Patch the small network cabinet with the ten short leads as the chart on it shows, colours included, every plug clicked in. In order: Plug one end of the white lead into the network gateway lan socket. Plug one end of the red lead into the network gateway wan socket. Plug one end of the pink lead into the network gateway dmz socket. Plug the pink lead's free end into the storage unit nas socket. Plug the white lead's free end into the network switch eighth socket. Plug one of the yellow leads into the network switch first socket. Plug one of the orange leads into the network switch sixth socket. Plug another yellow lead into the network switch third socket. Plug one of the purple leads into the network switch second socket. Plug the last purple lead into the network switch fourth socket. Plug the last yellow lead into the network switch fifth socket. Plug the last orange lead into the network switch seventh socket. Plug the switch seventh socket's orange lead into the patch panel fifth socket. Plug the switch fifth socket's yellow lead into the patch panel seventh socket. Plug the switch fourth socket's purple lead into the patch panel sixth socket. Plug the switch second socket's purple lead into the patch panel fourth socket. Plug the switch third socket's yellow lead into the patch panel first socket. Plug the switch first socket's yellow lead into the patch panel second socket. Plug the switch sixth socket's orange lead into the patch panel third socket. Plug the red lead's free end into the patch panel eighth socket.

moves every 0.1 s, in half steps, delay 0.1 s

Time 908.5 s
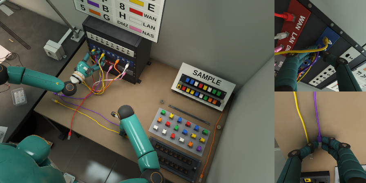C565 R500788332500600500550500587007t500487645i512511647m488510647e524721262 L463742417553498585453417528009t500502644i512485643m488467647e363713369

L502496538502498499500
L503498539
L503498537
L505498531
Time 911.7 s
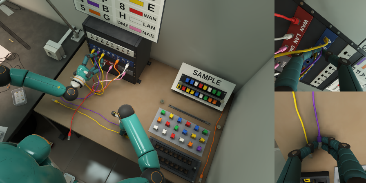C565 R500788332500600500550500587007t500486645i512511647m488510647e524721262 L461743413546500589453415524011t500510645i512496644m488467647e365715368

hold
Lt500498500i500493505
Lt500497501
Lt500489497i500506496
Lt500486494i500514491
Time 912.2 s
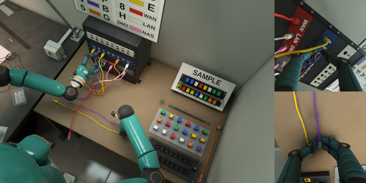C565 R500788332500600500550500587007t500486645i512511647m488510647e524721262 L461742413546500589452415524011t500509646i512494644m488467647e365715368

Rt500510496i500491496m500494498
L503502510t500489495
hold
hold
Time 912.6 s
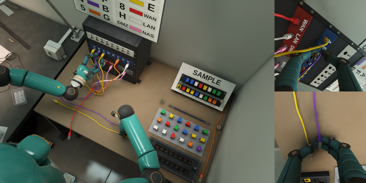C565 R500788332500600500550500587007t500487645i512511647m488510647e524721262 L461743413546500589453415524010t500507645i512494643m488467647e365715368

Li500515492
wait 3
L502500512
L502500517
L503498523
L504498529e507490501
L507496535
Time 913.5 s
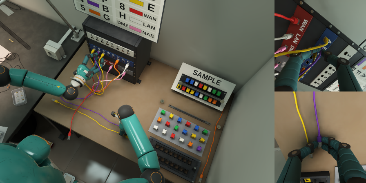C565 R500788332500600500550500587007t500487645i512511647m488510647e524721262 L462743414546501589453415525010t500507645i512493642m488467647e366714368

L510496540
L511496546
L510496549
L510496549
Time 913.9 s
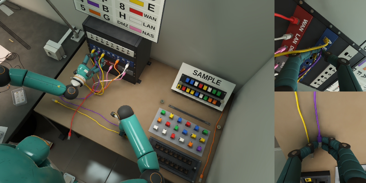C565 R499788331500600500550500587007t500487645i512511647m488510647e524721262 L462742414546501589453416526010t500507644i512493640m488467647e366714368

L505506509498500501500
hold
hold
hold
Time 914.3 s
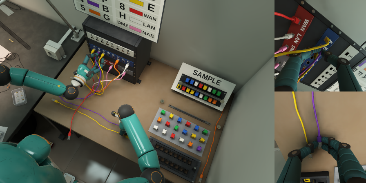C565 R500788332500600500550500587007t500487645i512511647m488510647e524721262 L462743413546502589453416526010t500507645i512494641m488467647e366714368

hold
hold
L504502520504500498500
L507502526
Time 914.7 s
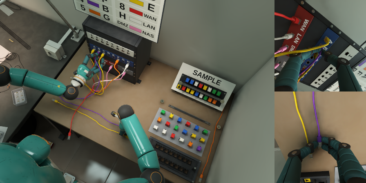C565 R500788332500600500550500587007t500487645i512511647m488510647e524721262 L462743413546501589453416525010t500507645i512494641m488467647e366715368

L505502527
L505502527502498499500
hold
hold
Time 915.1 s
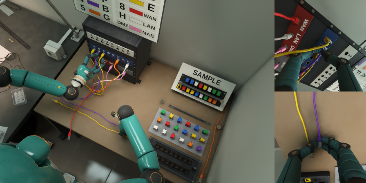C565 R500788332500600500550500587007t500487645i512511647m488510647e524721262 L462743414546500589452416524010t500507645i512494641m488467647e366715367

Lt500502501i500496504
Lt500504501i500492505
Lt500504502i500490506
Lt500504502
Lt500503502i500488506
Lt500501502
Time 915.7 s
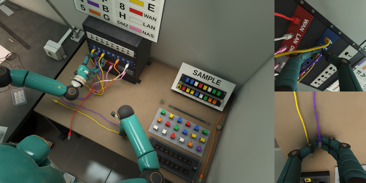C565 R500788332500600500550500587007t500487645i512511647m488510647e524721262 L462743414546499589452416524013t500510646i512494641m488467647e366715367

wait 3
Lt500495496i500496505
L505500522t500492494
Lt500489492i500497505
Lt500487492i500497505
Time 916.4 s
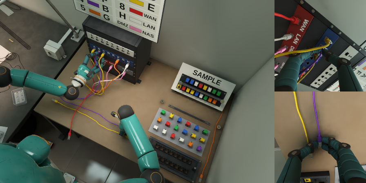C565 R500788332500600500550500587007t500487645i512511647m488510647e524721262 L462743414546500589452416524014t500512646i512494639m488467647e366715367

L503500519t500485493i500498505
L501502515t500484494
L500502509
L497504504
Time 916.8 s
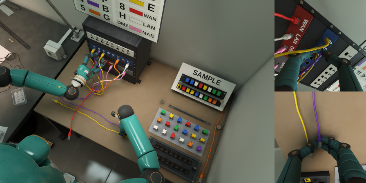C565 R500788332500600500550500587007t500487645i512511647m488510647e524721262 L462743414546499589452416524011t500508644i512493640m488467647e366715367

hold
hold
L503504514
L507504521500500500500
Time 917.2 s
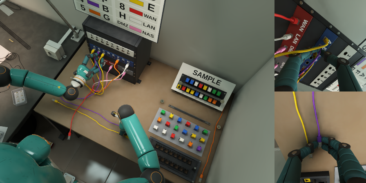C565 R500788332500600500550500587007t500487645i512511647m488510647e524721262 L461743414546499589452416524009t500505644i512492642m488467647e366715367

hold
L505502522t500505502i500498503
Lt500508503i500497504
Lt500510504i500497505
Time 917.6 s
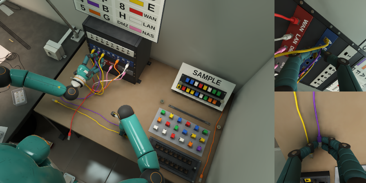C565 R500788332500600500550500587007t500487645i512511647m488510647e524721262 L462743414546499589452416524011t500508645i512493641m488467647e366715367

Lt500509504
Lt500496499i500509498
Lt500487494i500519487
Lt500486494i500519487
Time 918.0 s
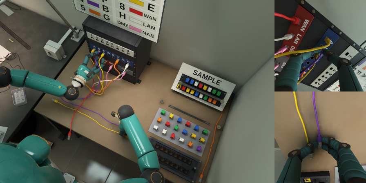C565 R500788332500600500550500587007t500487645i512511647m488510647e524721262 L462744414546500589452416525016t500515648i512496640m488467647e366716367

Lt500488495
Li500518490
Lt500489496
hold
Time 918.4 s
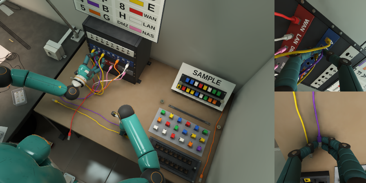C565 R500788332500600500550500587007t500487645i512511647m488510647e524721262 L463744414546499589452416525015t500514647i512496638m488467647e366716367

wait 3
L504500525
L506502533
L508500541
L509498547
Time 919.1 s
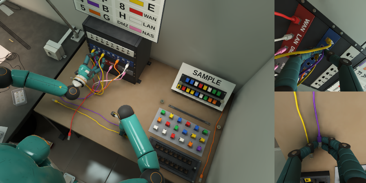C565 R500788332500600500550500587007t500487645i512511647m488510647e524721262 L463744415546499589452416524015t500515647i512499635m488467647e367716367

L508496554
L507494557
L507492560
L507492564
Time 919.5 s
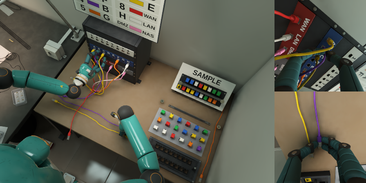C565 R500788331500600500550500587007t500487645i512511647m488510647e524721262 L464744416547499589452416525015t500517647i512503629m488467647e368716366

L507490564
L502506508498500501500
hold
hold
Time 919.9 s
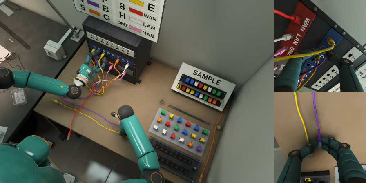C565 R500788332500600500550500587007t500487645i512511647m488510647e524721262 L464745416546499589451416524016t500519649i512506629m488467647e368717366

hold
hold
hold
L498498517
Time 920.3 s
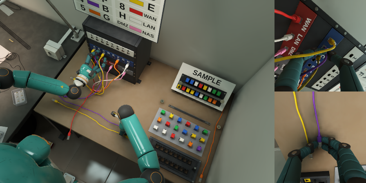C565 R500788332500600500550500587007t500487645i512511647m488510647e524721262 L465745416547499588452416525016t500520649i512507630m488467647e368717366

L493494517497498504500
L493494517
hold
hold
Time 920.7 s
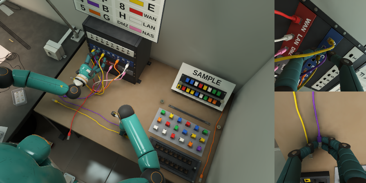C565 R500788332500600500550500587007t500487645i512511647m488510647e524721262 L464745416547500588453416525016t500519649i512506631m488467647e367717367

Lt500508496i500468516m500507500
Lt500513495i500459516m500504499
Lt500515495i500452517m500503500
Ri500492497 Lt500508499i500449514
Lt500501501i500449511
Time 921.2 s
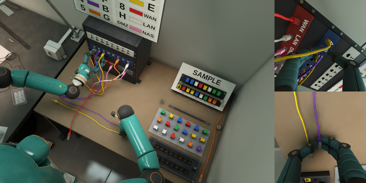C565 R500788332500600500550500587007t500487645i512511647m488510647e524721262 L462743415546500589452416524030t500530644i512494635m488471647e367716367

Li500446511
Lt500498501i500446509
Li500445509
R503486505 L505512509503502510500i500444508
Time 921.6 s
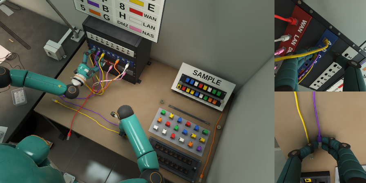C565 R499788332500600500550500587007t500487645i512511647m488510647e524721262 L462743415545500589452415524034t500531645i512490636m488471647e366716367

R503456505500498500500 L492514489509502527500i500443507
R498428513500488500500 L485518476518502543500i500444505
R484416524500472500500 L481526476522502554500i500445503e500474509
R464418539500460500500 L476534476521500561500i500445501m500503499
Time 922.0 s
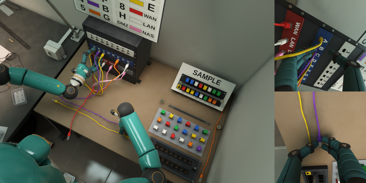C565 R499778333500600500544500590007t500487645i512511647m488510647e525715265 L460743413546499589472405514046t500530645i512465646m488469647e365712369

R448426557500454500500 L477498492529500559500i500507501
R441438567500452500500 L480502492529500559500i500532502
R439448568498452501500 L481508494528500558500i500535502
R439448568500452500500 L468508490525500552500i500521500
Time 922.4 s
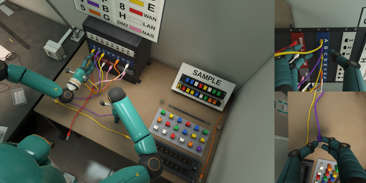C565 R489764344500600500515500599007t500487645i512511647m488510647e521711276 L456745410546500589511401495053t500530645i512449647m488471647e366706370

R436446568500452500500 L441510482521498543500i500510500e478468509
R442450562500456500500 L424510468508500519500
R453460552500464500500 L422508451490500481500i500503500
R470474534502476499500 L447508438474506459500
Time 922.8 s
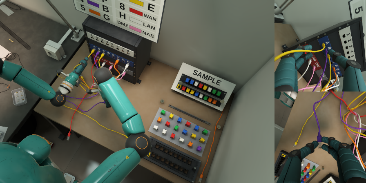C565 R475751360500600499476501597007t500487645i512511647m488510647e507703296 L442747404546501589536409482042t500530645i512471647m488472647e357702372

R487488514 L486514431466522457500
L515518429464534462500i500500499
L529522426463540468500e468508499
L536522427464542469500i500499500e474508498
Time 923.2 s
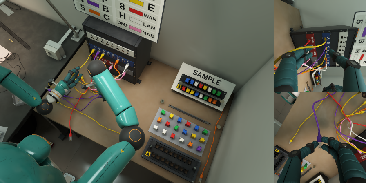C565 R472749363500600500469500595007t500487645i512511647m488510647e505702297 L440749391559506581509400501042t500530645i512472647m488472647e349705372

L538524430464544469500e478514496
R500502500 L540524434465544469500
L544522438465544469500
L549516452467542472500
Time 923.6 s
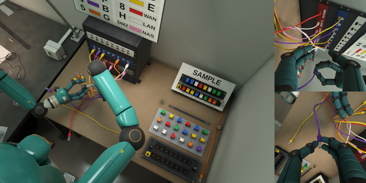C565 R472749363500600500470500595007t500487645i512511647m488510647e506702297 L449755373585507552489406531042t500530645i512471647m488472647e344710371

L554508474472536476500
L543502491480524483500
L520500499
L504500500e505494502
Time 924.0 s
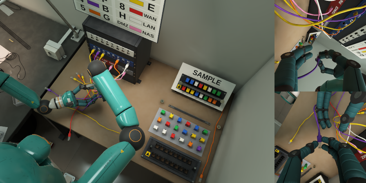C565 R472749363500600500470500595007t500487645i512511647m488510647e506702297 L459756368595501532484415550042t500530645i512471647m488472647e344714370

L500500500500502500500
hold
R500502500498500501500
hold
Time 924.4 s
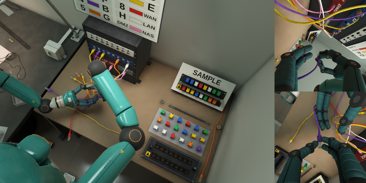C565 R472749363500600500470500595007t500487645i512511647m488510647e505702297 L459756368595501530485415551042t500530645i512471647m488472647e345713370

hold
hold
L507490483500502500500t500495500i500505500m500505500
L515482467497506499500
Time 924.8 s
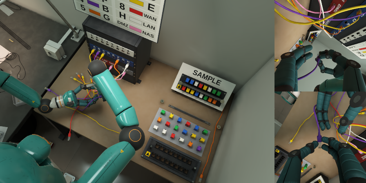C565 R472749363500600500470500595007t500487645i512511647m488510647e505702297 L459756367595501530485415551042t500530645i512471647m488472647e345713370

L520478460497508499500t500495500i500505500m500505500
L522478461498508501500t500496499i500503499m500503499
L530484480t500487496i500510497m500510497
L537494497t500495499i500504499m500503499e534496500
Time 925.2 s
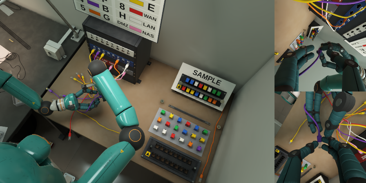C565 R472749363500600500470500595007t500487645i512511647m488510647e505702297 L464751359597502525488416553030t500524645i512477646m488477646e349712371

L526500502t500502501i500498501m500498501
hold
hold
hold
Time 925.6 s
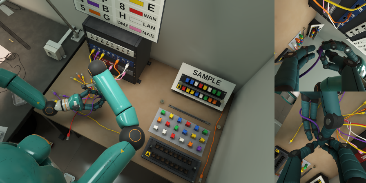C565 R472749363500600500470500595007t500487645i512511647m488510647e505702297 L468751359597502525488416553028t500523645i512478646m488478646e353712370

hold
hold
hold
hold
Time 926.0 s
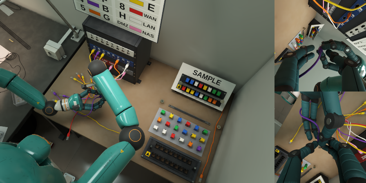C565 R472749363500600500470500595007t500487645i512511647m488510647e505702297 L468751359597502525488416553029t500523645i512477647m488477646e353712370

hold
hold
hold
hold
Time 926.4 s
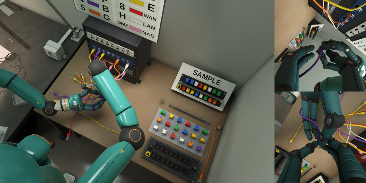C565 R472749363500600500470500595007t500487645i512511647m488510647e505702297 L468751359597502525488416553029t500523645i512477647m488477646e353712370

hold
hold
hold
hold
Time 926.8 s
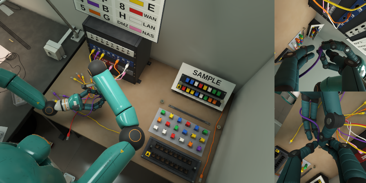C565 R472749363500600500470500595007t500487645i512511647m488510647e505702297 L468751359597502525488416553029t500523645i512477647m488477646e353712370

hold
hold
hold
hold
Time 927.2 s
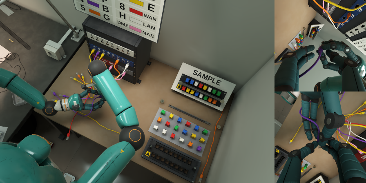C565 R472749363500600500470500595007t500487645i512511647m488510647e505702297 L468751359597502525488416553029t500523645i512477647m488477646e353712370

hold
Rt500511495m500494498
hold
hold
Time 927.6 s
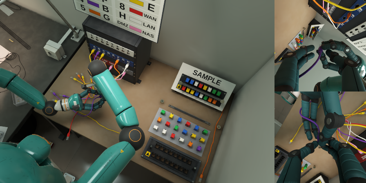C565 R472749363500600500470500595007t500487645i512511647m488511647e505702297 L468751359597502525488416553029t500523645i512477647m488477646e353712370

hold
hold
hold
hold
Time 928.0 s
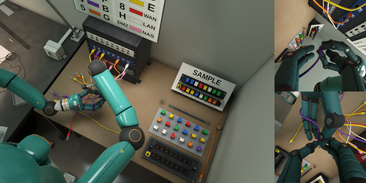C565 R472749363500600500470500595007t500487645i512511647m488511647e505702297 L468751359597502525488416553029t500523645i512477647m488477646e353712370

hold
hold
hold
hold
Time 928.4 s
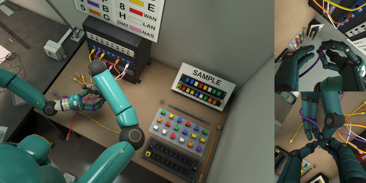C565 R472749363500600500470500595007t500487645i512511647m488511647e505702297 L468751359597502525488416553029t500523645i512477647m488477646e353712370

hold
hold
hold
hold
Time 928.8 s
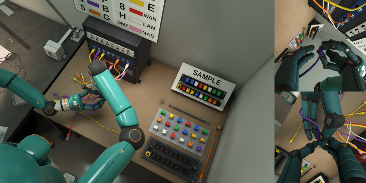C565 R472749363500600500470500595007t500487645i512511647m488511647e505702297 L468751359597502525488416553029t500523645i512477647m488477646e353712370

hold
hold
Lt500494500i500507500m500492500
Lt500479497i500521493m500490500
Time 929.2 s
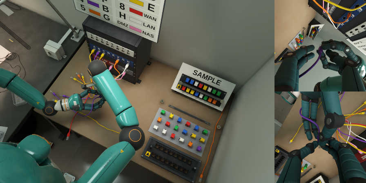C565 R472749363500600500470500595007t500487645i512511647m488511647e505702297 L468751359597502525488416553029t500523645i512477647m488477646e353712370

Li500522491
Rt500509497i500493497m500494498 Li500521490
Rt500507497i500494497m500495498 Lt500488496i500520489
Lt500482492i500520488
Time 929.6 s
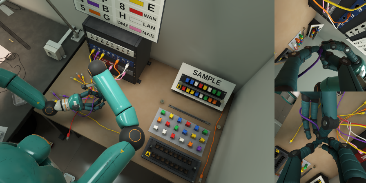C565 R472749363500600500470500595007t500487645i512511647m488511647e505702297 L468751359597502525488416553014t500510645i512490643m488468647e353712371

Ri500494498 Lt500480491i500520489
Lt500481491
hold
Lt500483492i500521488
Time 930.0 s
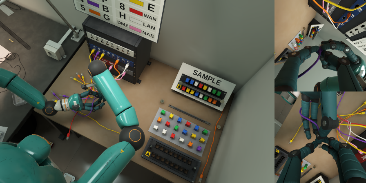C565 R472749363500600499470500595007t500486645i512511647m488511647e505702297 L468751359597501525488416553012t500507645i512489643m488467646e353712370

hold
hold
hold
Rt500504498i500497499m500498499
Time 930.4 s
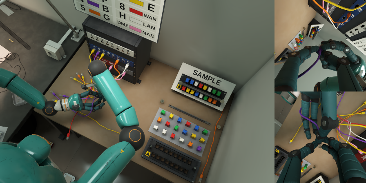C565 R472749363500600499470500595007t500486645i512511647m488511647e505702297 L468751359597501525488416553012t500507645i512489643m488467646e353712370

Rt500501500i500500501m500499500
Rt500499500i500502500m500502500
Rt500497500i500503500m500503500
Rt500496499i500504499m500504499
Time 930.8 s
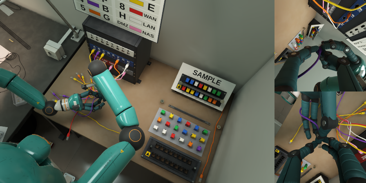C565 R472749363500600500470500595010t500485646i512512648m488511647e505702297 L468751359597502525488416553012t500507645i512489643m488467646e353712370

Rt500492500i500509500m500510500
Rt500492500i500510500m500511500
Rt500495500i500508500m500508500
hold
